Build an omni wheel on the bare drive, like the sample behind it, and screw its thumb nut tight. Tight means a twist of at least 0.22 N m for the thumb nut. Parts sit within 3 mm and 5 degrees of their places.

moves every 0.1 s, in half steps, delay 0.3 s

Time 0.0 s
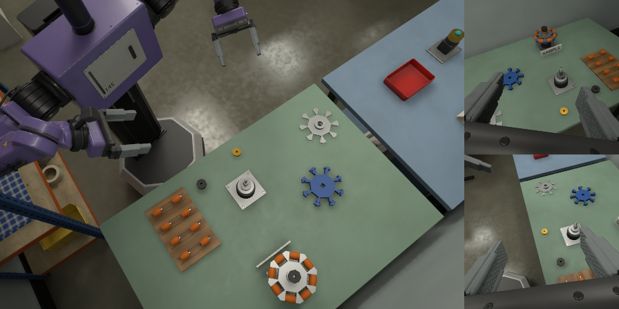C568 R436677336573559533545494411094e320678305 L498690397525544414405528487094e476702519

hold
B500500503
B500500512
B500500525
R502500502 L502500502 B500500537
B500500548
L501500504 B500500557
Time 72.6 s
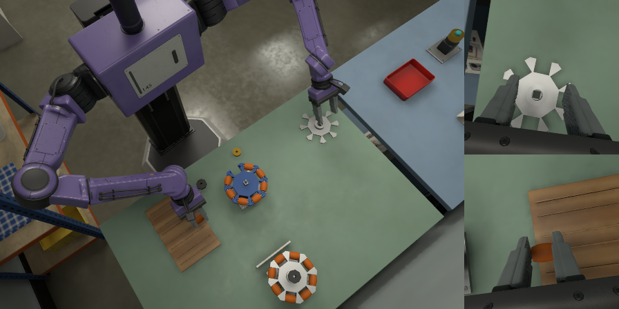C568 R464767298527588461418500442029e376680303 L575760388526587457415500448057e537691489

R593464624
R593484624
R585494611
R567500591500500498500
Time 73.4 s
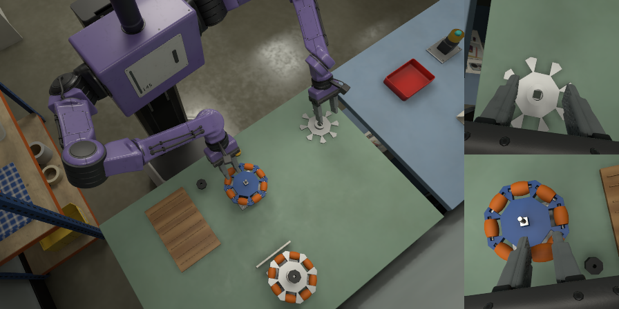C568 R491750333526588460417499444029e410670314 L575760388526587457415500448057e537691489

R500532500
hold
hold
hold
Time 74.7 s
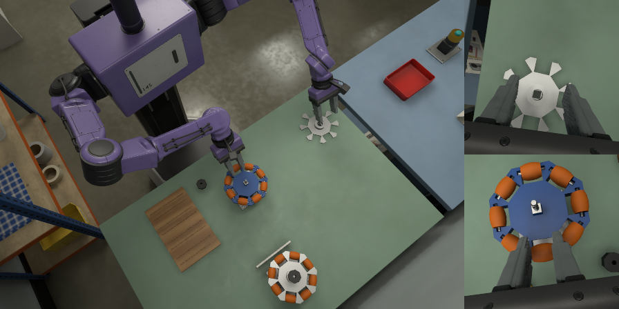C568 R494758337527587460417500444029e416675316 L575760388526587457415500448057e537691489

R500514500500502500510
R500510500500500500506
hold
hold
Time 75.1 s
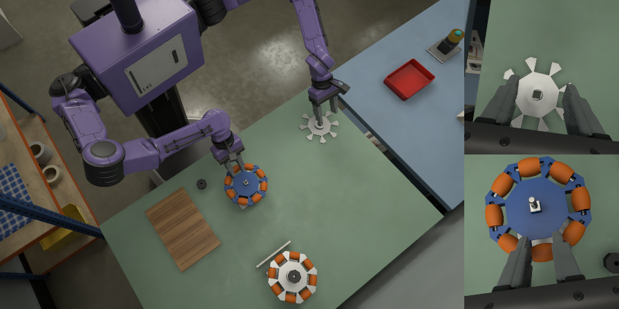C568 R494760337527587460417500444029e417676315 L575760388526587457415500448057e537691489

hold
hold
hold
hold
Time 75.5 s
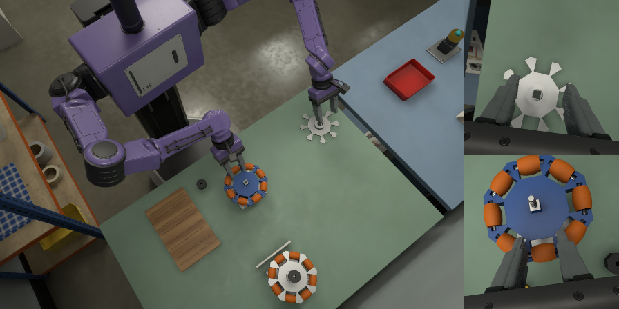C568 R494761337527587460417500444035e417677316 L575760388526587457415500448057e537691489

hold
R500482500 L500510500
R498458498500500500504 L500522500
R487420490 L500542500
R470394478500502500510 L500554500
R443392457 L500554500
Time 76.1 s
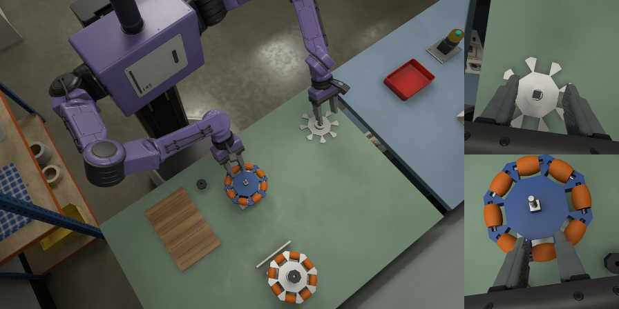C568 R494760337527587460417500444035e417677315 L575761388526587457415500448057e537691489

R415408435502500500510 L498544500
R393440418502500502500 L498526500
R382468409504500502511 L498512498
R379488406
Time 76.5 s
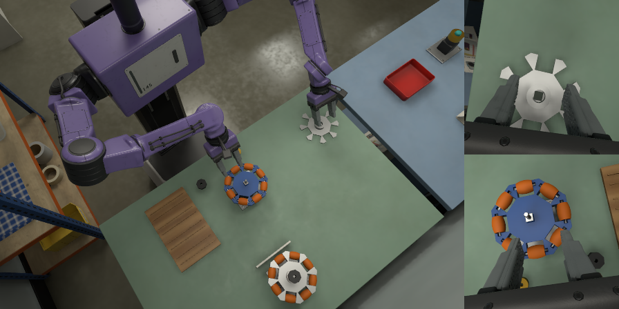C568 R488745333527587459417500444058e409669314 L576769388526587457415500448057e538691487

R377498404504500502510
R377502406
R375502406501502504510
R377502406
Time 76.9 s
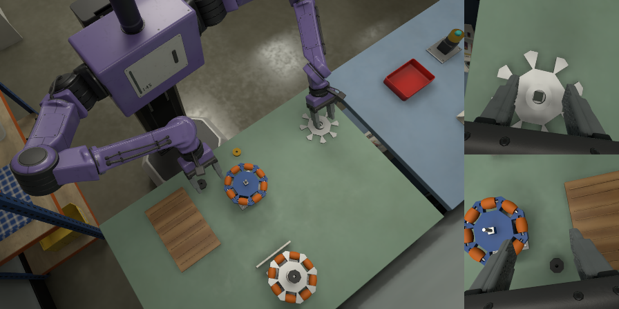C568 R470739319527588461417500444079e385666308 L575771388526587457415500448057e539691485

R382502411502502502504
R402502425502500502500
R426502445502500502500
R456502466
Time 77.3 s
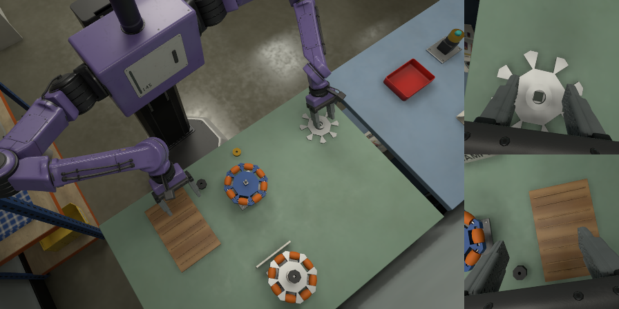C568 R451739303526589462417500444093e359671308 L575771388526587457415500448057e539691485

hold
hold
hold
R498500500
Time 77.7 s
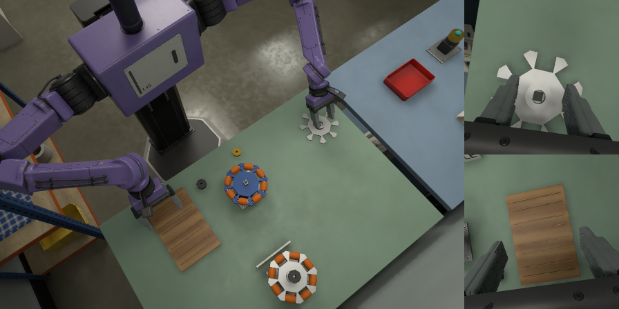C568 R440739295526589463417500444093e343679313 L575771388526587457415500448057e539691485

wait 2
L500508500
L500516500
L498532502502500500500
L498544502
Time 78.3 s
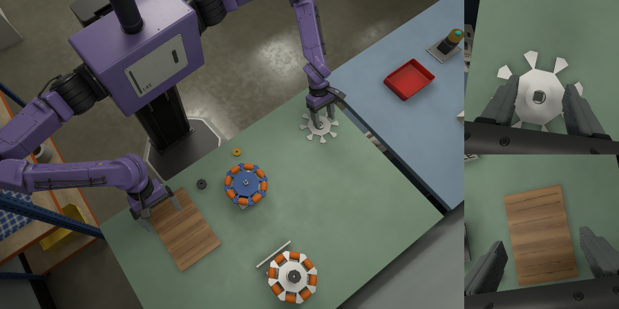C568 R439739294525589463417500444093e342680314 L575771388526587457415500448057e539691485

L498544502
L498536502
L498522500
hold
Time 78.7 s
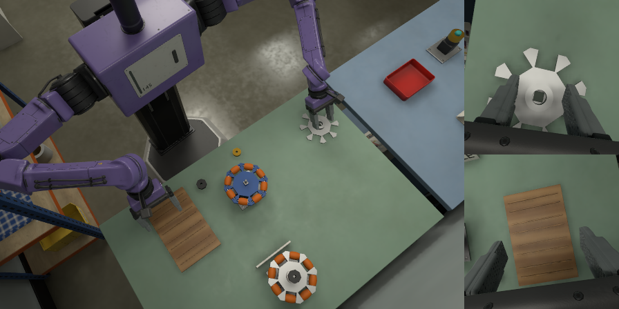C568 R439739294525589463417500444093e342680314 L575775388526587458415500448057e540690483

hold
L500500500500500500469
L500500500
hold
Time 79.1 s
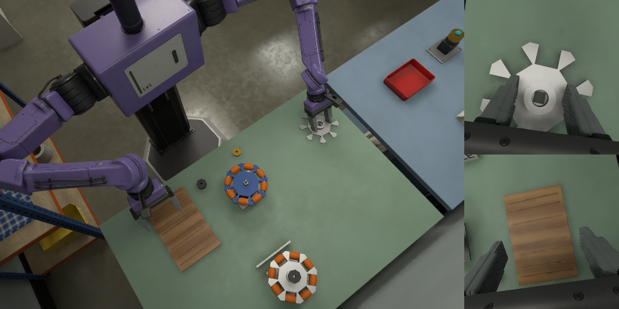C568 R439739294525589463417500444093e342680314 L575780388526587458415500448057e541690481

hold
hold
hold
L485478488500498500500
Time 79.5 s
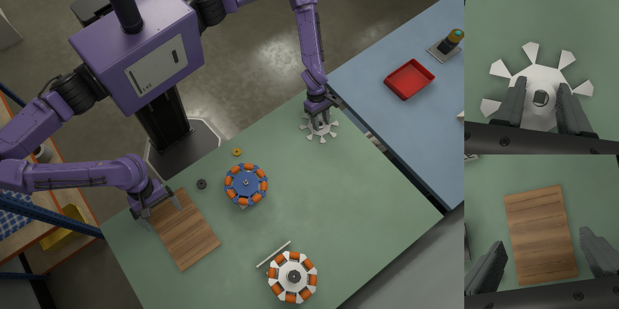C568 R439739294525589463417500444093e342680314 L575780388526587458415500448039e541690481

L465454472
L442420448
L422396432500496500500
L411380422e508462467
L405376418500496500500
L398384413500496500500
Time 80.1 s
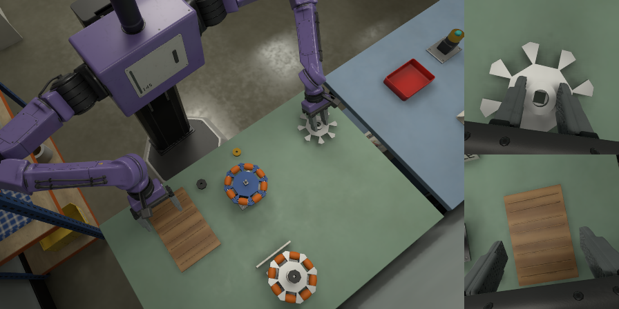C568 R439739294525589463417500444093e342680314 L571775384526587458415500447039e541689481

L391400408500496500500
L383432403500496500500
L378460396500494500500
L374484394
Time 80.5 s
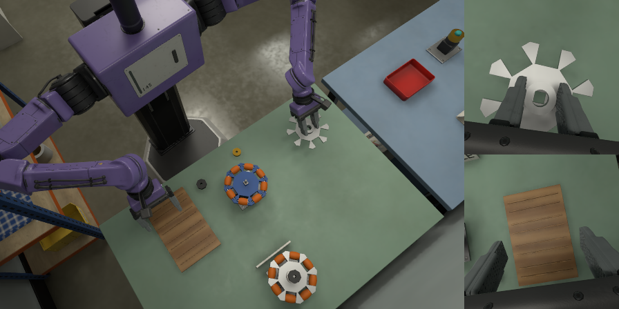C568 R439739294525589463417500444093e342679313 L557756371527587459417500445039e542682474

L372494391500494500500
L370498391498496500500
L370500391498496500500
L370500391498496500500
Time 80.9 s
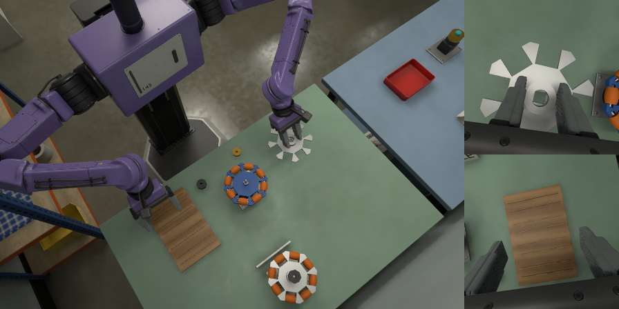C568 R439739294525589463417500444093e342679313 L538747355529587460419501442039e543672454

L376500396498496500500
L394506412498496500500
L420512434
L453512460498498502500
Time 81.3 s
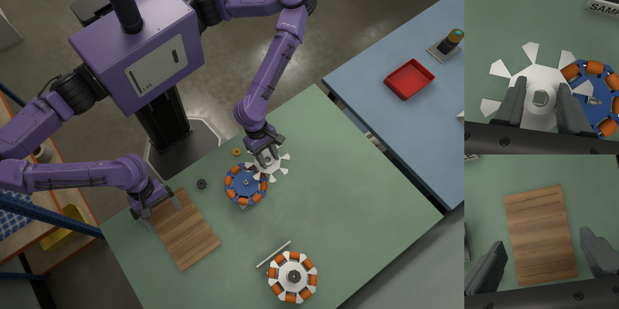C568 R439739294525589463417500444093e342679313 L518747338530587461420501440039e537668428

hold
hold
L500500500500500500500
hold
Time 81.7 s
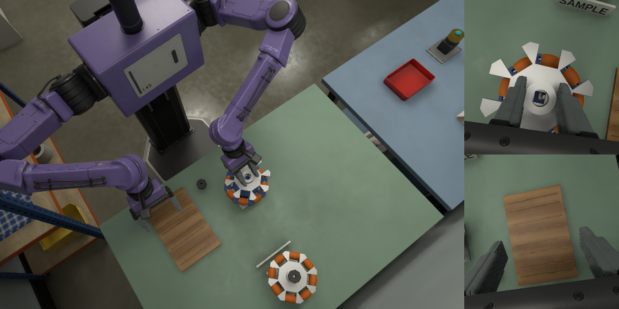C568 R439739294525589463417500444093e342679313 L503749325531587461421501438039e528669412

hold
L500504500
L502512500
L502524500
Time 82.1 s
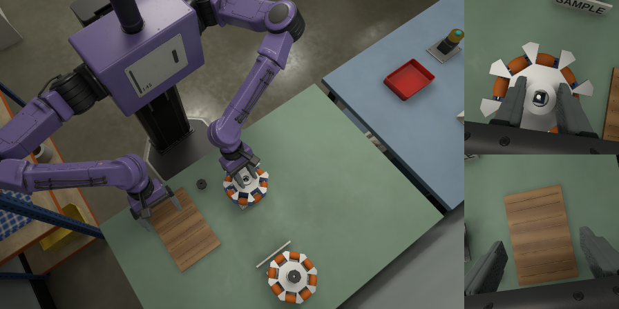C568 R439739294525589463417500444093e342679314 L502749325531587461421500438039e528670411

L502534502
L500534502
L498526502
L498516500
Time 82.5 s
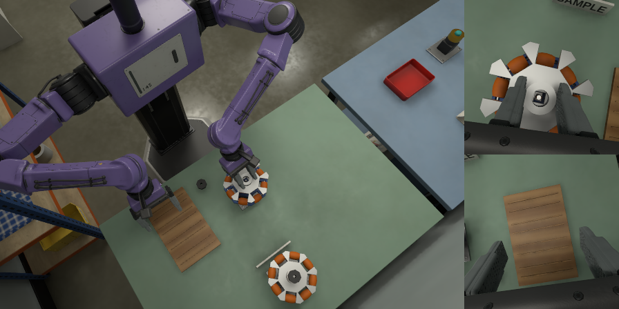C568 R439739294525589463417500444093e342679314 L503751324531587461422500438039e528671411

hold
hold
hold
hold
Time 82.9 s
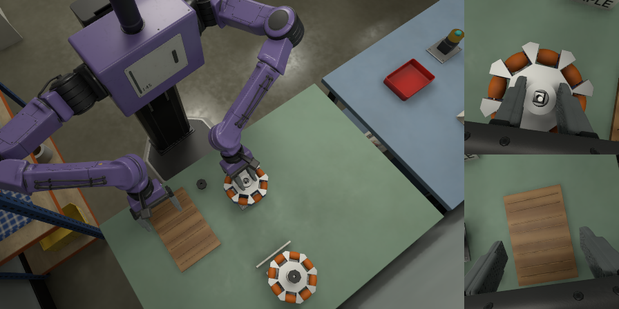C568 R439739294525589463417500444093e342679314 L502756325531587461422500438039e528673410

hold
L500500502
L500502502
L500506502
L500510502
L500512500
L500512500
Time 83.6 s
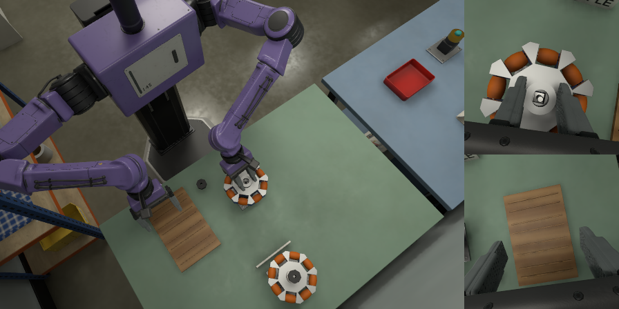C568 R439739294525589463417500444093e342679313 L502757325531587461421500438039e528674410

L500512500
hold
hold
L500502500
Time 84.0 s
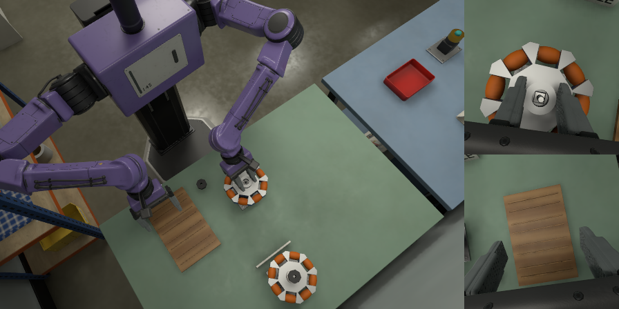C568 R439739294525589463417500444093e342679313 L502758325531587461421500438039e528675409

hold
hold
L500502500500500500519
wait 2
R500500500
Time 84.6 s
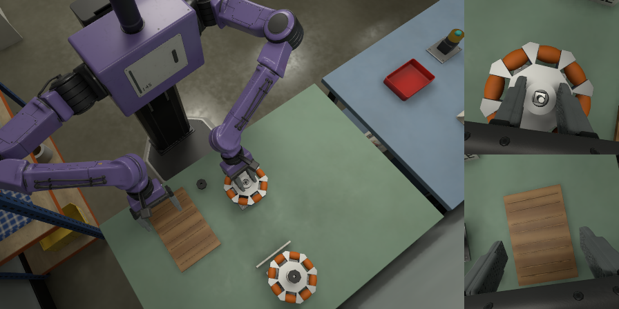C568 R439739294525589463417500444093e342679313 L502759325531587461422500438039e528675409

L500490502
L499474506500502500500
L495452522500508500500
L490434545502516500500
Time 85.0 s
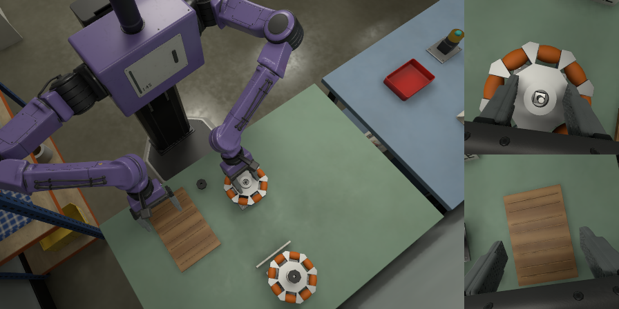C568 R439739294525589463417500444093e342679313 L502759325531587461422500438058e528675409

L483438572502526500497
L478466598502534500500
L474506610504538500500
L474542612504540500500
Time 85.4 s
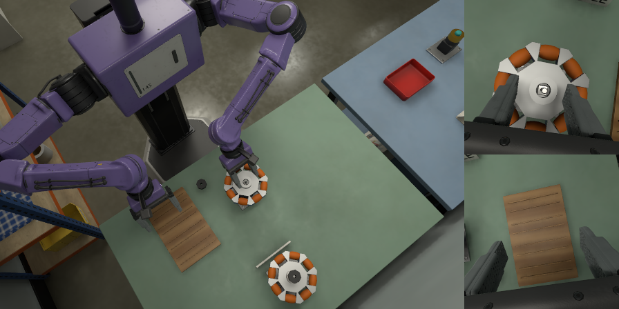C568 R439739294525589463417500444093e342679314 L502752329529587460418500442058e529672413

L475566608504538502497
L475578602504536502500
L477588590502532502500
L483596568502524502500
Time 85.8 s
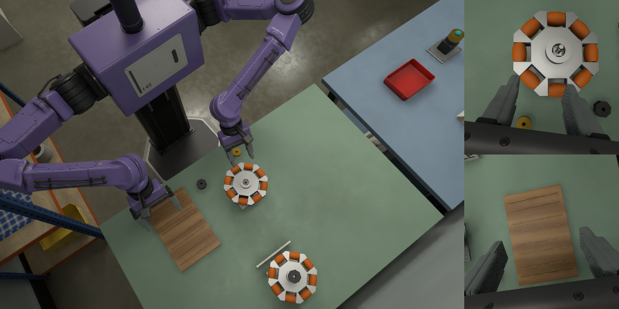C568 R439739294525589463417500444093e342679314 L498753345520587456408501460052e536668426

L488592545502516502500
L493576523
L497552510
hold
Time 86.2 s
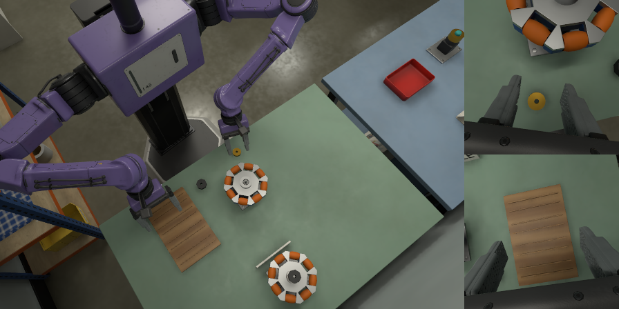C568 R439739294525589463417500444093e342679314 L495767359512588454403500476052e541675433

hold
hold
hold
hold
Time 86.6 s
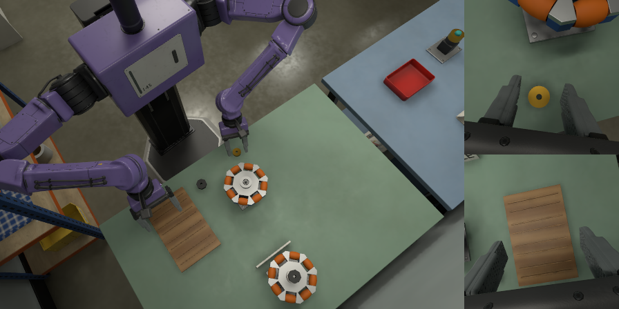C568 R439739294525589463417500444093e342679314 L494775361510588454402500478052e542680432

L500514500
L500526500
L500536502
L500536502
L498526502
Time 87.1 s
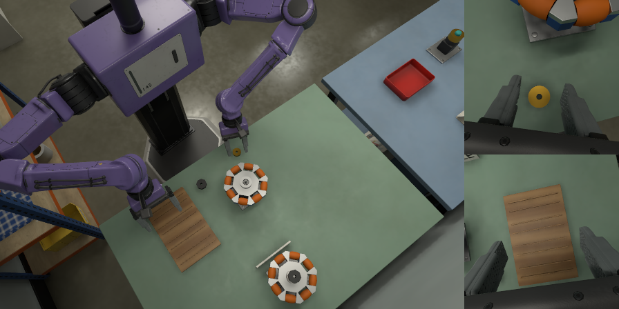C568 R439739294525589463417500444093e342679313 L494775361510588454402500478052e542681432

hold
L500506500
L500502500500500500466
hold
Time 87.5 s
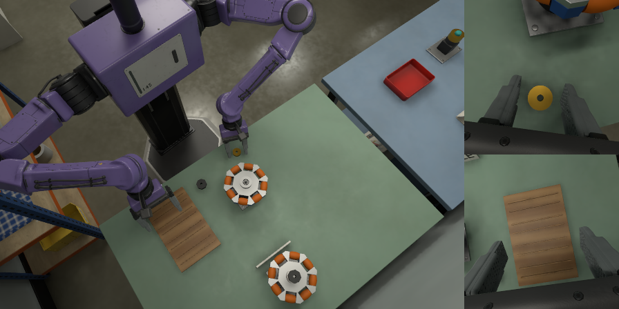C568 R439739294525589463417500444093e342679313 L494781361510588454402500478052e542685430

hold
hold
hold
hold
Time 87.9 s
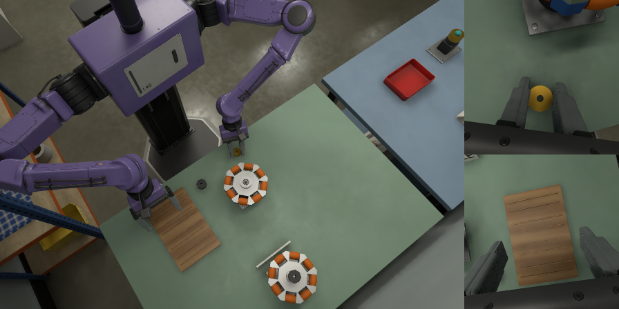C568 R439739294525589463417500444093e342679313 L494782361510588454402500478031e541685430

L500482500
L500458500
L500416496
L501384488
L506366465
L512364437
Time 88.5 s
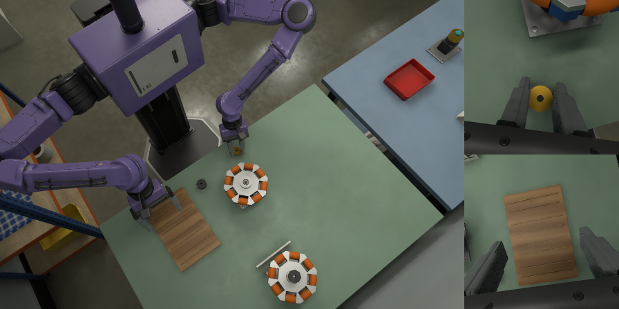C568 R439739294525589463417500444093e342679313 L494778361510588454402500478031e542684430

L518378403
L523398380
L525434362
L527468360
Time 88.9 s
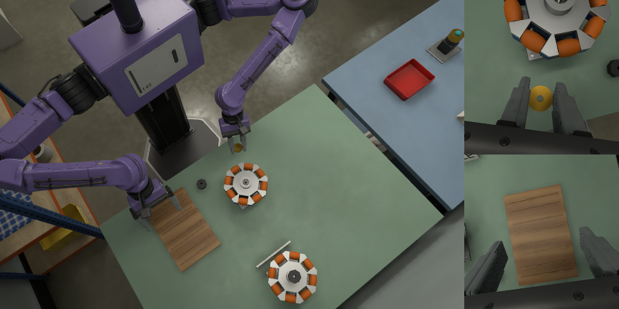C568 R439739294525589463417500444093e342679313 L495758355510588454402500478031e540672435

L523500380
L518518407
L511520445
hold
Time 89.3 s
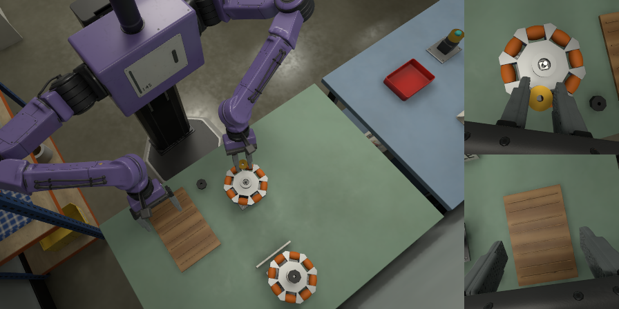C568 R439739294525589463417500444093e342679313 L500748334510589455402500478031e535667426

L503506492
hold
hold
hold
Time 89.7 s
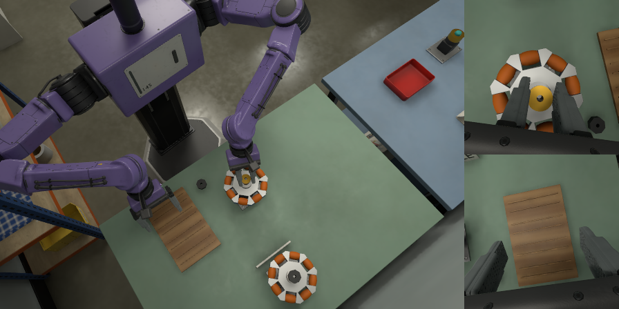C568 R439739294525589463417500444093e342679313 L501750324510588454402500478031e533671418

L500502500
L500506500
L500510500
L500514500
L500514500
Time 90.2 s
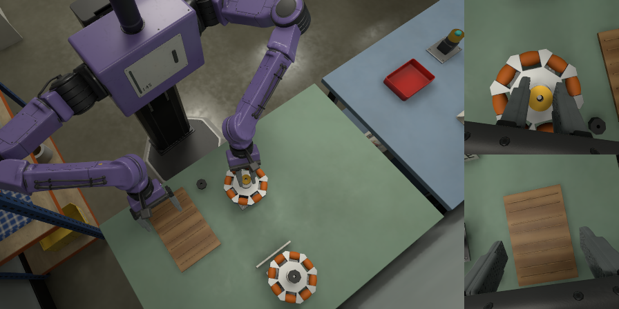C568 R439739294525589463417500444093e342679313 L501751324510588454402500478031e533671418

L500514502
L500514502
L500514502
L500514500
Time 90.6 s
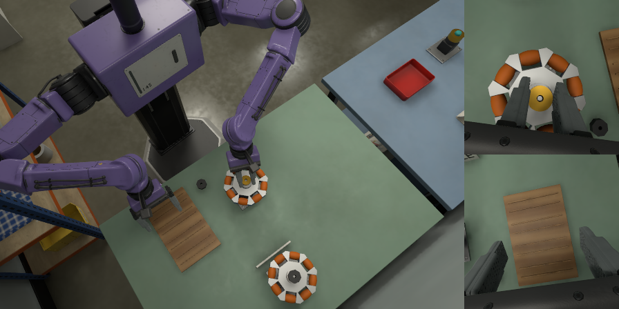C568 R439739294525589463417500444093e342679313 L501753324510588454402500478031e533672418

L500514500
L500510500498500500521
L500506500
hold
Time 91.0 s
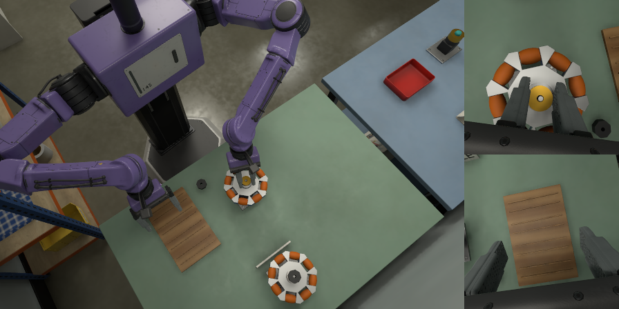C568 R439739294525589463417500444093e342679313 L501755324510588454402500478031e533673417

hold
hold
hold
R505500507498484504500 L503480504
R512500518497462508494 L511456511500500500507
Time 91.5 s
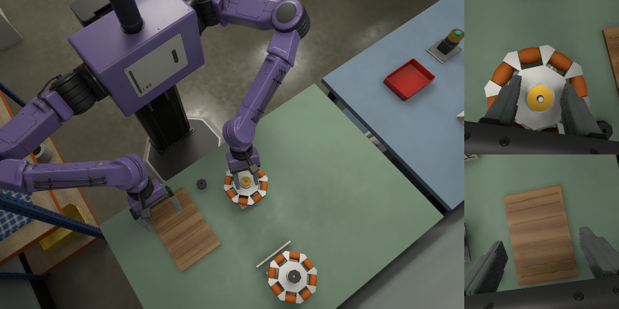C568 R439739294525589463417500444093e342679313 L501756324510588453402500478052e533674417

R524500533492430515500 L532424532
R532500548489402521495 L556406555500500500515
R537500559487382525500 L580416583
R541500563487372527495 L598440601502500500508
R540500565487370527500 L609470610
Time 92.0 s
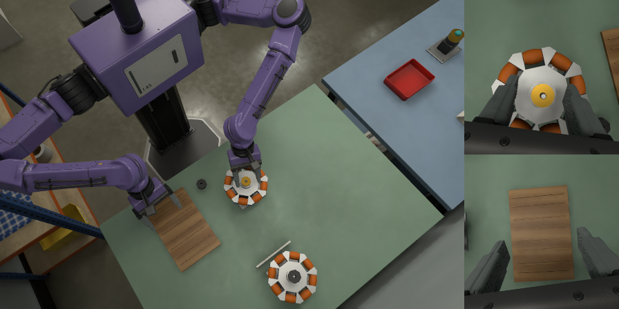C568 R441739296528590466428496431087e342679314 L503751326510588453402500478059e534671420

R539500563487368527495 L615486615502500500508
R537500563487368527500 L615496615
R535504563487368527495e564466484 L614500617502500500508
R535522563487368527500e579470482 L614502617
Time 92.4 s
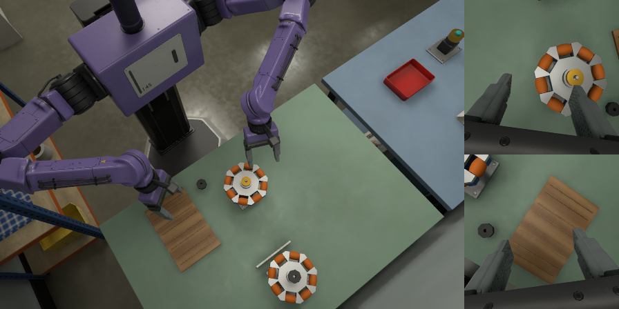C568 R447740306533592480487483402078e346676312 L517740340511588453402500478075e540667441

R533546562487368527495 L611502613502500500503
R531584560487366527500 L591504594
R531616558486366529495 L570504571
R529638556486368529500 L541504543
